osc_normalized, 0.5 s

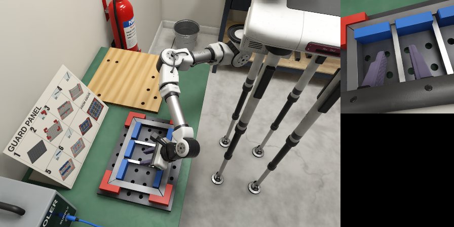R 497 570 92, 73 5 -68, 7 -100 1, 39. Base. Camera 280 952 999, 16 -55 -82, -96 -29 0

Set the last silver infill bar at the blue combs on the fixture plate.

[-0.116, -0.321, 0.484, 0.009, -0.001, -0.004, -1.00, 0.000, 0.000, 0.000]
